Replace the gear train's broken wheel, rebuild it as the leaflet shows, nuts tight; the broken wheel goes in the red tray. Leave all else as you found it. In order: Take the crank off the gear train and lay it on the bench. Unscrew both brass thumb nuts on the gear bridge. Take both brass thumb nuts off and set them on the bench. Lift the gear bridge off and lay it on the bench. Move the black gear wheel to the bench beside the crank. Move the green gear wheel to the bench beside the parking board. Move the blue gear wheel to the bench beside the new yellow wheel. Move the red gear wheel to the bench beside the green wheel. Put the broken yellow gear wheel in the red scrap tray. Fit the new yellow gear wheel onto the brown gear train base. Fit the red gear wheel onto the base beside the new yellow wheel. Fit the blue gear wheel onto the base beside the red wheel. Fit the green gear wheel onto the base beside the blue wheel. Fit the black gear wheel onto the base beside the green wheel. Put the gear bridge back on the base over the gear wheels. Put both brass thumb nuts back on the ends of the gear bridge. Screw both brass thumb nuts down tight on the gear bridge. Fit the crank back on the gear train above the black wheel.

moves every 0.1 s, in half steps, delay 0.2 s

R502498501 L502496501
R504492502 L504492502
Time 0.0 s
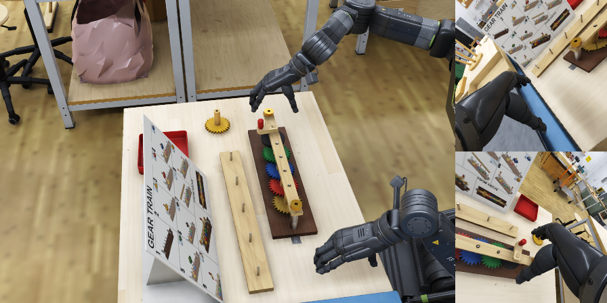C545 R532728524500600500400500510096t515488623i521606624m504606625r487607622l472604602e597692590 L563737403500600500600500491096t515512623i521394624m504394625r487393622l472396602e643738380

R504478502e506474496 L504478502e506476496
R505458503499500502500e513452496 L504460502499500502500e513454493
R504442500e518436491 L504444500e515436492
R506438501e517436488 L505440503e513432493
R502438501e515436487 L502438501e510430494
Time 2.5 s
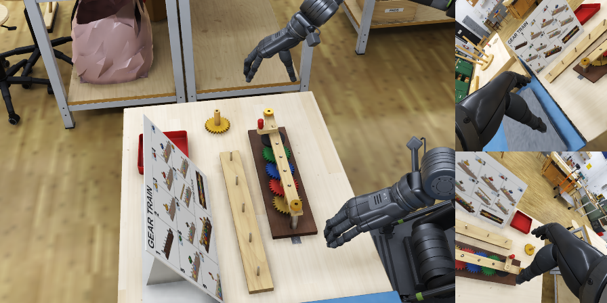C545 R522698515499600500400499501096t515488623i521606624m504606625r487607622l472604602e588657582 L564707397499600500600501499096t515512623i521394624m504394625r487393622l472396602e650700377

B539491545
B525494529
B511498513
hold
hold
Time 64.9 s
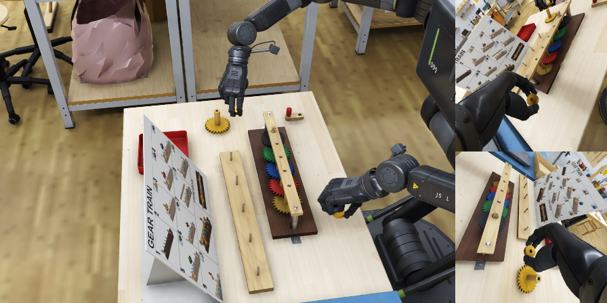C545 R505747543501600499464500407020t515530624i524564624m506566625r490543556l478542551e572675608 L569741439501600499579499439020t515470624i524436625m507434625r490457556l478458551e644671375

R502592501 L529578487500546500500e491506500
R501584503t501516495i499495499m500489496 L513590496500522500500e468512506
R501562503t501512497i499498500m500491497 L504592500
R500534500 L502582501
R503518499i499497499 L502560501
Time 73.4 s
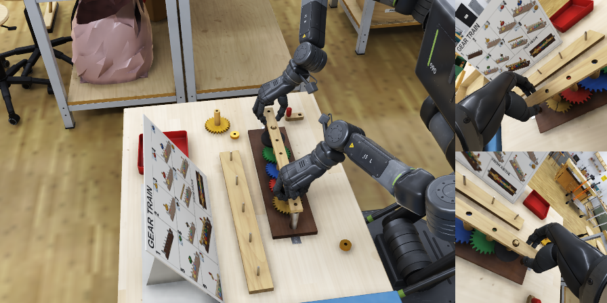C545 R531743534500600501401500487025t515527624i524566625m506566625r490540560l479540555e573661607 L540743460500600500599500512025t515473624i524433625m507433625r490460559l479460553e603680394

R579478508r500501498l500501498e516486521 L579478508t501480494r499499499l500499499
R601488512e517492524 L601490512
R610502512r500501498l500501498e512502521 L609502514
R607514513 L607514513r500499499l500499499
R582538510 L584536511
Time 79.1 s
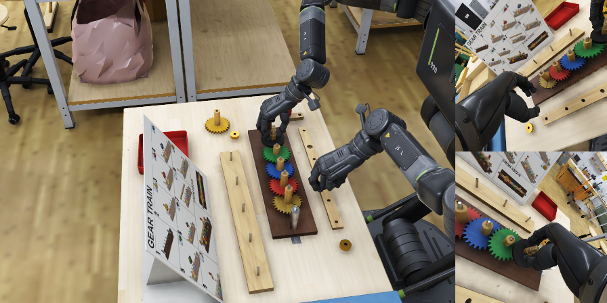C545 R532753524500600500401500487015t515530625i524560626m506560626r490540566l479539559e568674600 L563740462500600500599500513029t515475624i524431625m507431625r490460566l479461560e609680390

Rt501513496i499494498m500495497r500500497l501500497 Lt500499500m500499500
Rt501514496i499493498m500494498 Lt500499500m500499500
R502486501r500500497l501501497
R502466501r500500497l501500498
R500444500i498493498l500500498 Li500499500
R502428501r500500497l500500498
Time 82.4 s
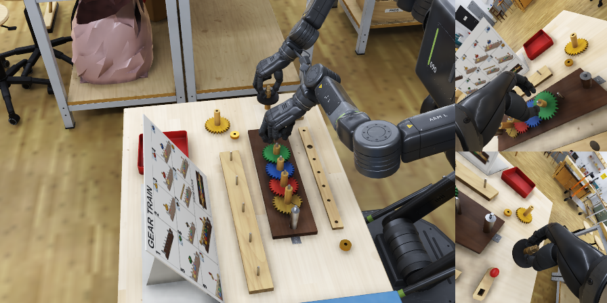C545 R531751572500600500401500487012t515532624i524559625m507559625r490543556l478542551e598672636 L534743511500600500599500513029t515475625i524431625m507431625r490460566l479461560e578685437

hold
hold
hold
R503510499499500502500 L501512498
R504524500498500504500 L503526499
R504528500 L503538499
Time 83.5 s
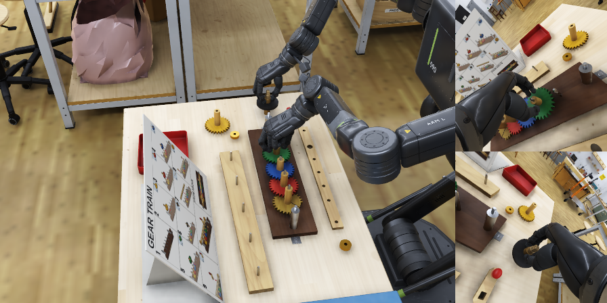C545 R531757572498600499401498487012t515532624i524559625m507559625r490543556l478542551e597674635 L534754510500600500599500513029t515475625i524431625m507431625r490460566l479461560e579691437

L501500498500502500500
hold
hold
hold
hold
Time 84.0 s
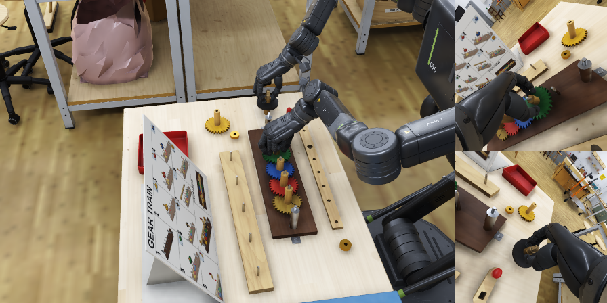C545 R531757572498600499401498487012t515532624i524559625m507559625r490543556l478542551e597674635 L534755510500600500599500512029t515475625i524431625m507431625r490460566l479461560e579691437

hold
L502496501
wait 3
Rt501510497i499494498m499496498 Lt500497500i500502500m500503500
Rt500503499i500498499m500499499 L503498499500498500500t500494500i500508500m500508500
Rt500499500i500501500m500501500 Li500511500m500510500
Rt500499500i500502500 L503498499500500500500t500495500i500505500m500505500
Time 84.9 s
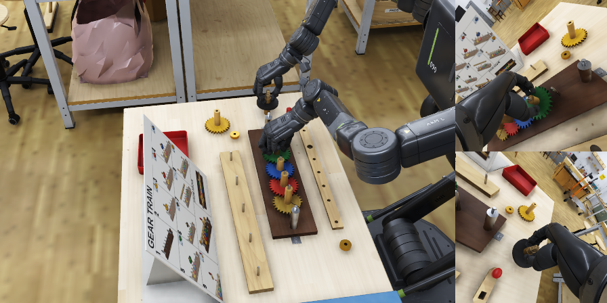C545 R531757572498600499401498487013t515532624i524559625m506559625r490543556l478542551e597674635 L534755511500600500599500512024t515472625i524433625m507434625r490460566l479461560e579691438

Rt500498500i500502500m500502500 Lt500499500i500502500
Rt500498500i500502500m500503500 Lt500495498i500500499m500501499r500500499l500500499
Rt500494500i500507500m500507500r500499501l500499501 Lt501490497i499504499m499504498r500500497l501500498
Rt500492500i500507500m500507500r500499502 L501494498t501486495i499506498m499506497l501500497
Rt500492500r500498506l501498505 L501472498t501487496r500500497
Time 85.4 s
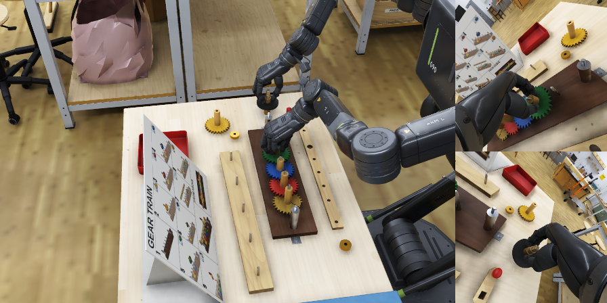C545 R531757572498600499401498487018t515529624i524562625m506563625r490543556l478542551e597674635 L534755511500600500599500512015t515469624i524439625m507439625r490460566l478461559e579691438

R501494498r500499504l501499504 L501444498t501487496i499506498m500506498r500500497l501500497
R501472498501500498500t501497500r500499507l501498504 L501416498r500500497
R502448496502500496500t501501500l500500504 L501404498m500505498r500500497l501499498e492446494
R502432496t500503500r500499504 L501408498r500500497l500500498e494446495
R503434495t500504500r500500502l501500502 L502424492e497456492
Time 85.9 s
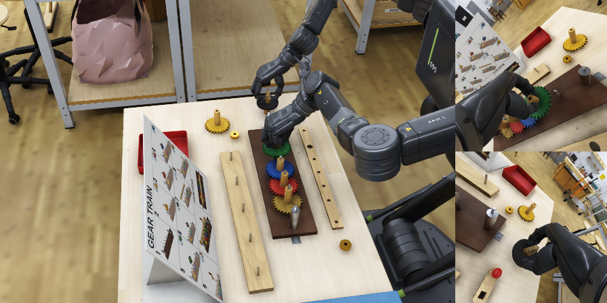C545 R531754572499600499401499487033t515521624i524569625m506569625r490541563l479539556e598673635 L534744511500600500599500512012t515468624i524440625m506440625r490460561l479461555e578684436

R504444475l501500501 L504444469r500499498l500500498e504472473
R504456448 L504458437e514480445
R505474418 L503476403e528484411
R504486397e430488443 L504488384r499499499l500499499e541490395
R505496391e421492429 L506498376e552494392
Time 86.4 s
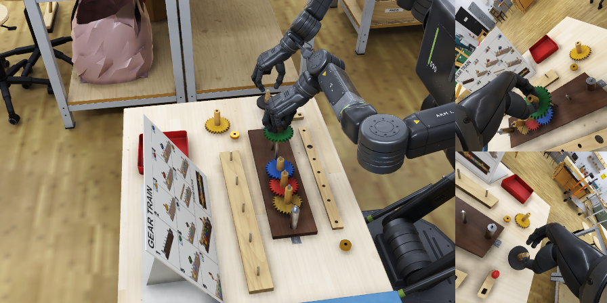C545 R532741566500600499401500487029t515525624i524569625m506569625r490540566l479539559e594668633 L534729503500600500599500512012t515468624i524440625m506440625r491459558l479461552e580677426

R507498392e422496423 L506500376e560498398
R507498392500502500500e427500419 L508498377t500487496r500499499l500499499e566496403
R507498392e430502412 L508498377e573496407
R506498389e435504407 L506498376e580498410
R506498389e444504403 L504498375e583498418
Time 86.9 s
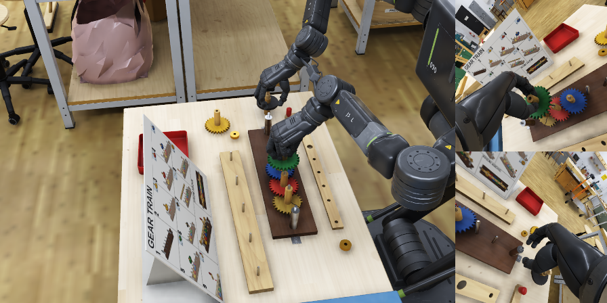C545 R533740540500600500401500488029t515525624i524569625m506569625r490540566l479539559e576667614 L536728473500600500599500512012t515467624i524440625m506440625r490458557l478459551e596676401

R506498389e450506399 L506496376e585496428
R508498390e455508397 L506498376e588494436
R507496392e464508397 L505498377t501488497r500499499l500499500e582494447
R506498398e472508399 L505502382e578496456
R505508418 L505524400e563506469
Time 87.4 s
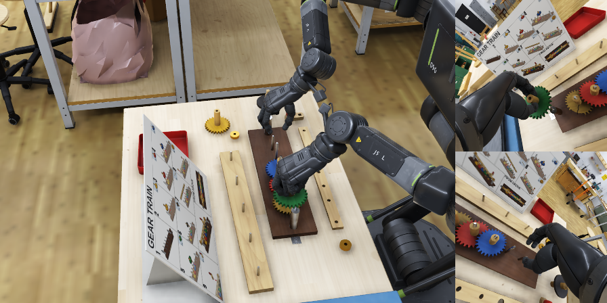C545 R535740512501600500401500488029t515525624i524569625m506569625r490540566l479539559e564668589 L537728442500600500599500512012t514467624i524440625m506440625r490458556l478459551e616675385

R504516442 L505552422e546512478
R503514472 L505578458
L501588485
L502588501
L502574505
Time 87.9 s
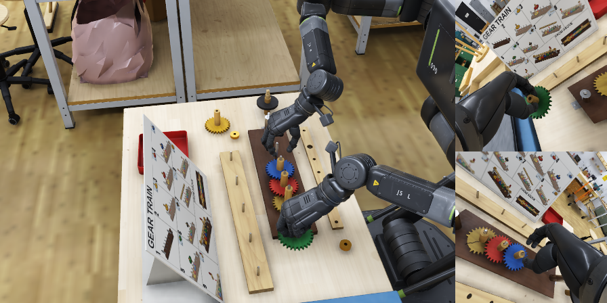C545 R536743496501600500401500488029t515525624i524569625m506569625r490540566l479539559e561671576 L538742422500600500599500512012t514467624i524440625m506440625r490457556l478458551e626679381

L503544504
hold
hold
L502496501
hold
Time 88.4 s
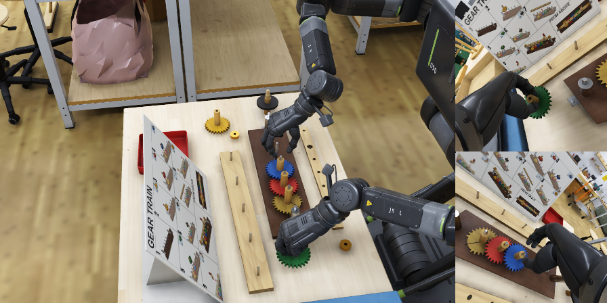C545 R536743496500600500401500488029t515525624i524569625m506569625r490540566l479539559e561671576 L538753423500600500599500512012t514467624i524440625m506440625r490457556l478458551e625683382

hold
hold
R502500505 L500496504
hold
R502500505
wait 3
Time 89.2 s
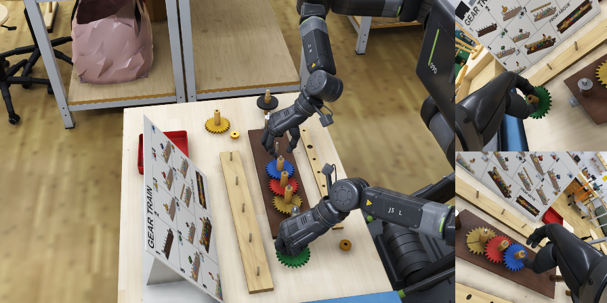C545 R536743497500600499401500488029t515525624i524569625m506569625r490540566l479539559e561671577 L538753423500600500599500512012t514467624i524440625m506440625r490457556l478458551e624683382

R502512501502500501500 L504512502501500503500
R502526501 L504526502
R502538501 L504530502499500502500
R502538501 L501522503
R502538501 L503512504
R502534501499498502500
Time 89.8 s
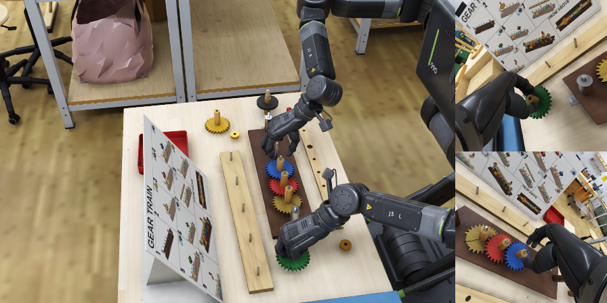C545 R536750497500600500401500488029t515525624i524569625m506569625r490540566l479539559e561675576 L538758423499600500599501512012t514467624i524440625m506440625r490457556l478458551e624685382

R502522501
hold
R502498501
Re499492493
Lt502488496i499507498
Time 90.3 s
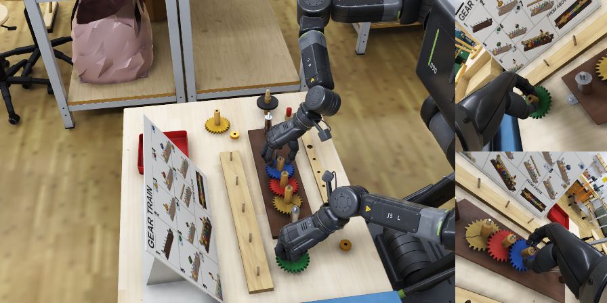C545 R536755497500600500401500487029t515525624i524569625m506569625r490540566l479539559e562679575 L538758423499600500599501512012t514467624i524440625m506440625r490457556l478458551e624685382

hold
hold
Rt500504500i500494500m500495500 Lt501494499i499503499m500503499
Rt500510500i500489500m500490500 Lt499500500i499500500m500501500
Rt500502500i500498500m500499500 Lt500501500i500499500m500499500
Rt500507499i499497499m500497499r500500498l500500499 Lt500501500i500498500m500498500
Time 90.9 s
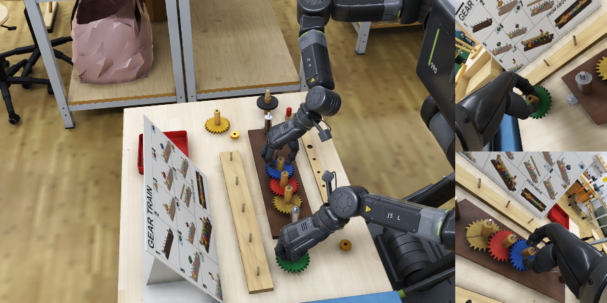C545 R536755497500600500401500487024t515527624i524566626m506566625r490540566l479539559e561678574 L538758423499600500599501512013t515468624i524440625m506440625r490457556l478458551e624685382

R501498503t501511497i499496498m500496498r500500497l500500497 Lt500502500i500497500m500497500
Rt501514496i499493498m499493498l501500497 L501496503t500502500i500497500m500497500
Rr500500497 L501486503t500505500i500494500m500494500r500501504l500502503
R499494502i499495499r500500497l501501498 L501474503l500501503
R499472502t501512497m500496499l500500498 L500464500501500498500i500496500m500496500r500502507l501502505
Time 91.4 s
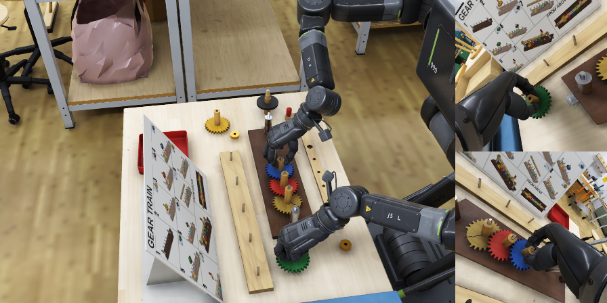C545 R536755497500600500401500487013t516532624i523560625m506560624r490540563l479539556e561678574 L538758423499600500599501512020t514471624i523436625m506436625r490457556l478458551e624685382

R499444502r500500497l500500498 L501458503l501501503
R499416502t501513496i499495498l500500498 L500440504r500500504
R501402503r500501497l500501498e502442510 L502422514r500500502l500500502e500468496
R501406503l500501498 L501432547t501501500r500500502
R501424507 L504458582l500500502
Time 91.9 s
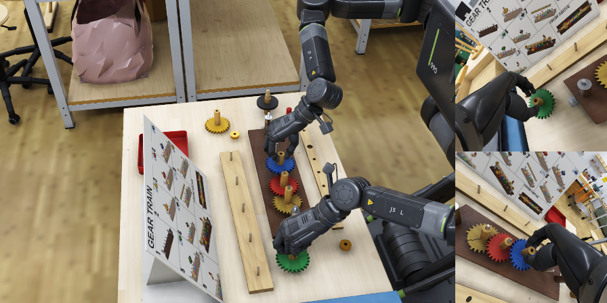C545 R536744497500600500401500487012t516533624i523560625m506560624r490540559l479540553e562670577 L538748424500600500599500512028t514474624i523432625m506431625r490459564l479460556e625680381

R493444528t500512497m500495498r500501498l500501499 L502482608r500500502l500500502
R481460555 L501492614
R470476588e521482580 L502498617e423508551
R465488606i499494498r500501499l500501499e528490592 L502498617l501501501
R463496614e534496593 L501496614
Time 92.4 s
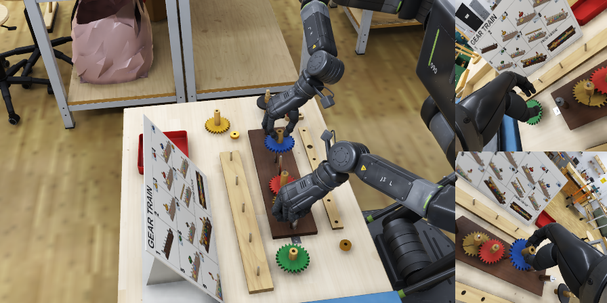C545 R533729503500600500401500487012t515533624i523560625m506561625r490542556l478541551e564663587 L538741445500600500599500512029t515475624i523432625m506431625r490459566l478460559e611681389

R463498614e540500594 L503498615
R462498613 L502496613
R463500615 L504502609
R461500615 L501508588
R462498613 L502516564
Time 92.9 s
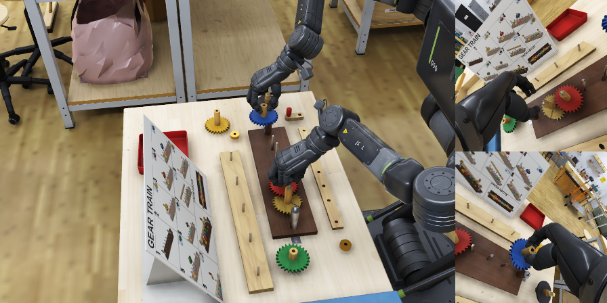C545 R523729531500600500401500487012t515533624i523560625m506561625r490542556l478542550e574663610 L537741473500600500599500512029t515475624i523432625m506431625r490459566l479461560e594683405

R463496611e549502563 L502512532
R463496611e546498552
R462496608
R463500606
R471528590
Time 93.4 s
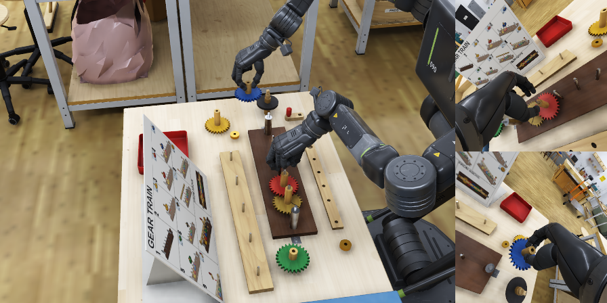C545 R512729561499600500401499487012t515533624i523560625m506561625r490542556l478542550e585664625 L537743484500600500599500512029t515475624i523432625m506431625r490459566l479461560e589687412

R479556565
R489580535
R496588512e490532493
R501584498e486528488
R502568496e487524487 Le497494501
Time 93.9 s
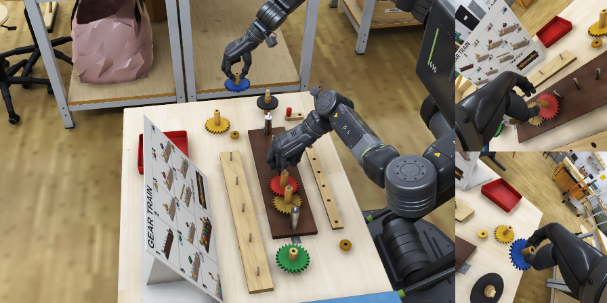C545 R506741576500600500401500487012t515533624i523560625m506561625r490542556l478542550e588671628 L537743484500600500599500512029t515475624i523432625m506431625r490459566l479461560e589687412

R503542499
R503516499 L503498499
R503500499
hold
Rm500494497
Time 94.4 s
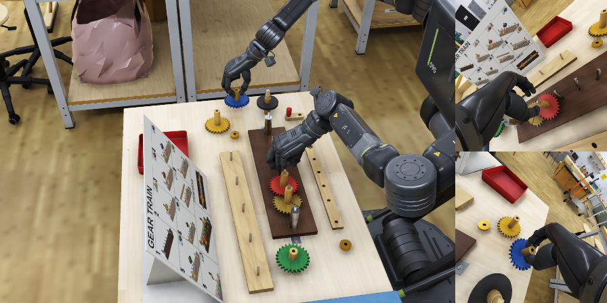C545 R506753575500600500401500487012t515533624i523560625m506561625r490542556l478542550e586674626 L537743484500600500599500512029t515475624i523432625m506431625r490459566l479461560e589686412

hold
hold
R502496496 L502498496
R503496495 L503498495
hold
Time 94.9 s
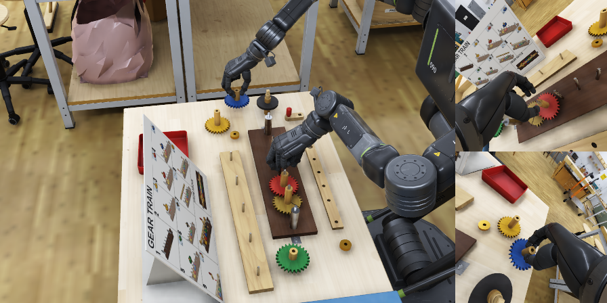C545 R506753575499600500401499487012t515533624i523560625m506561624r490542556l478542550e586674626 L537743484500600500599500512029t515475624i523432625m506431625r490459566l479461560e589686412

hold
hold
R504510497503500499500 L503514499
R502522496 L503528499
R502528496 L503540499
R501520498 L501538498
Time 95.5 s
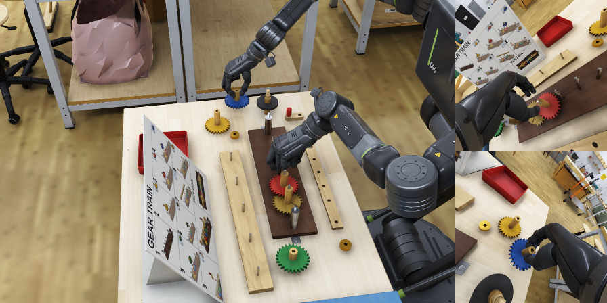C545 R507754575500600501401500487012t515533624i523560625m506561624r490542556l478542550e585675625 L538745483500600500599500512029t515475624i523432625m506431625r490459566l479461560e589688412

R503510499 L501540498
L503534499500498500500
L503522499
R501496498502500501500
hold
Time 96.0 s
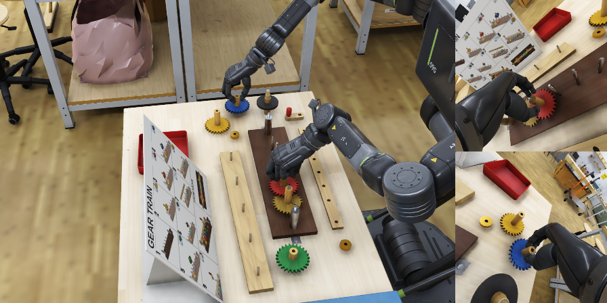C545 R507758575500600501401500487012t515533624i523560625m506561624r490542556l478542550e585677625 L537754483500600500599500513029t515475624i523432625m506431625r490459566l479461560e590693413

hold
R504498497
Rt502512496
hold
Rt501506498i500497499m500497499 Lt500495500i500505500m500505500
Rt499500500i500499500m500500501 Lt500489500i500510500m500510500
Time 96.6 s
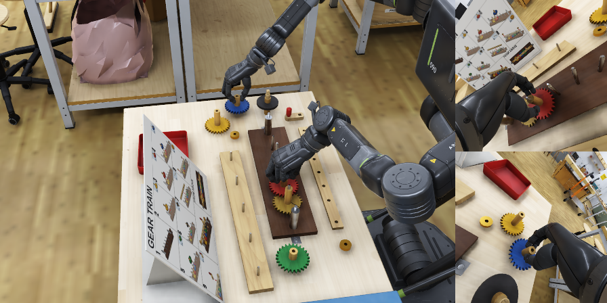C545 R507758574500600502401500487012t515533624i523560625m506561624r490542556l478542550e585677625 L537755483500600500599500513029t515475624i523432625m506431625r490459566l479461560e590693413

Rt499499500i500501500m500501500 Lt500496500i500501500m500501500r500500499
Rt500499500i500502500m500502500 Li500501500m500501500
Rt500498500i500503500m500502499 Li500504500m500504500
Rt500498500i500503500m500503500 Lt500494498i500505499m500504499l500500499
R501490498t500494500i500505500m500506500r500500503l500498503 Lt501488497i499506498m500506498r500500497l500500498
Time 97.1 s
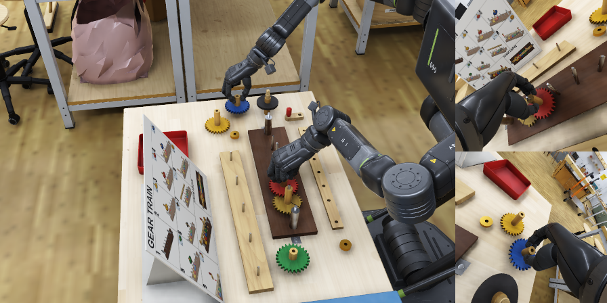C545 R507758575500600502401500487016t515531624i523562625m506563625r490542556l478542550e585677625 L537755483500600500599500513019t515470624i524436625m506436625r490459566l479461560e590693413

R501480498498500499500m500505501r500499504l500499503 Lt501484496i499505498m500505498l501500497
R503468499i500504501r500498507l501498506 L503484499t501486496m500505498r500500497
R503462499496500498500l501499503 L501460498i499506498r500500497l501499497e495474497
R502448496r500500504 L501430498t501490497i499506498m499504498e494458495
R502426492r500500502l500500502 L501410498t501489497r500500497l500500498e494448490
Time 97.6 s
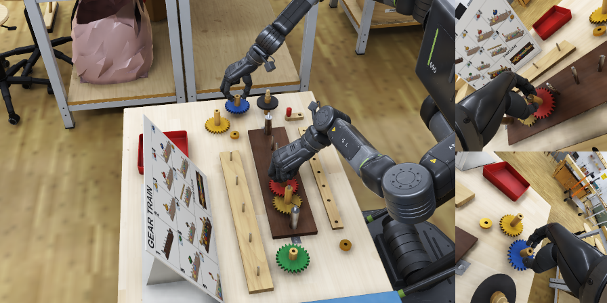C545 R507755575500600501401500487028t515525624i523568625m506568625r490541561l478540555e586675626 L538754483500600500599500513012t515467624i524439625m507440625r490460563l479461557e590691413

R511424470r500500502 L501406498t502487496i499506498m500505498r500500497l500500498
R522446433 L501418498l500500498
R532474400500500500500r500500502l500500502e469484469 L505434485i499507498m500505498r500499497l500499498
R534490387 L515452461t501492498i499505499m500503499l500499498
R536494384 L528468431
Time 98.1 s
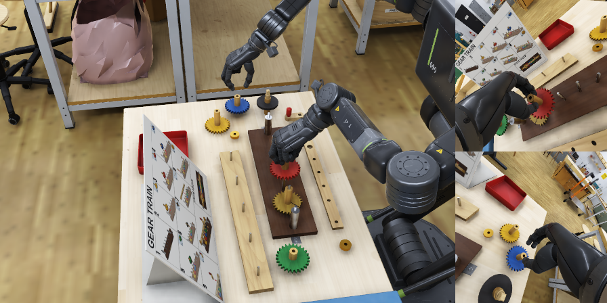C545 R509741566500600500401500487029t515525624i523569626m506568625r490541565l478540558e584670624 L537734484500600500599500513012t515467624i524439625m507441624r491460559l479460553e589681411

R535498385l501499501 L537484407r499499499l500499499
R536498384e451502433 L542494394e579488412
R537498386e450500426 L544498390
R536496388e453500423 L543498392
R536498388e456504418 L543498392
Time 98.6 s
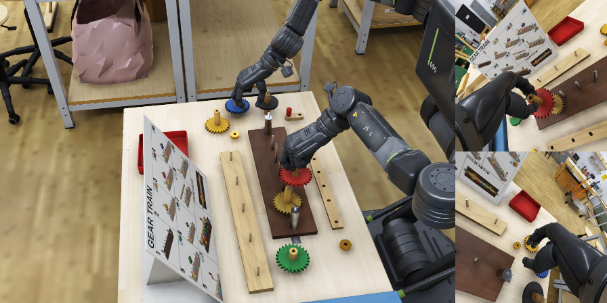C545 R518741539501600500401500487029t515525624i523569626m506568625r490541566l479539560e573669610 L545729464500600500599500513013t515467624i524439625m507440625r490458556l478459551e605677393

R534498387e459506408 L543498392
R535500390e463508403 L544498394
R533496389e469506402 L544498394
R536498388e474508400 L544502394
R536498388e480510396 L537516407
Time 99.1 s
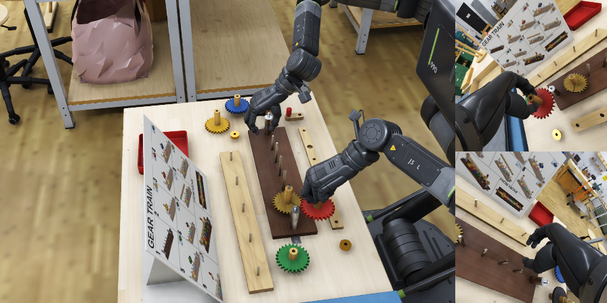C545 R526740511501600500401501487029t515525624i523569626m506568625r490541566l479539560e564671588 L555729438500600500599500513013t515467624i524439625m507440625r490458556l478459551e633675378

R535498390e486510393 L528544431
R534498392e494510392 L517572462
R532498391e501508391 L508588484
R530502403 L501586498
R525514423 L501578503t501490497i499506498r500499499l500499500
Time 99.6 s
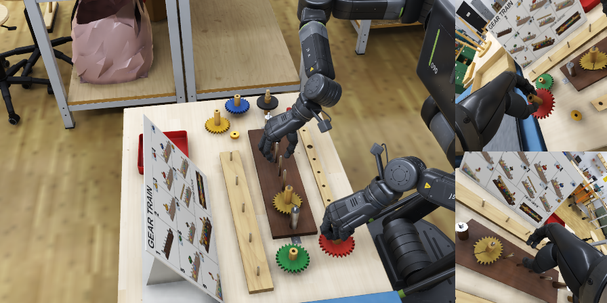C545 R535740483501600500401501488029t515525624i523569626m506568625r490541566l479539560e561673562 L562739420500600500599500513013t515467624i524439625m507440625r490458556l478459551e648676375

R517516453 L503554504t501488497i499507498m499504499
R507508481499500502500 L503524504t501487496i499508497m499505498
Lt501492498i499505498m500503499
L501496503i499506498
Lt501492498
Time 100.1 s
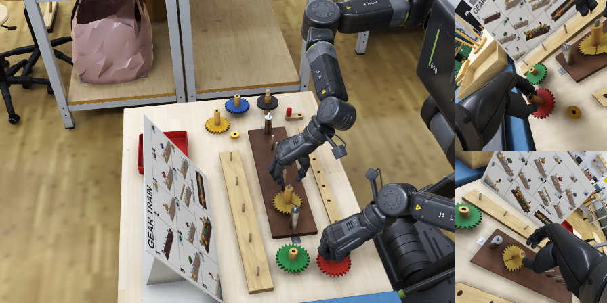C545 R539743469501600500401501488029t515525624i523569626m506568625r490541566l479539560e563676551 L562753420500600500599500513012t515467624i524439625m506441625r490457556l478458551e645679375

R502498501
hold
L501496503
R502498505 L500496504
hold
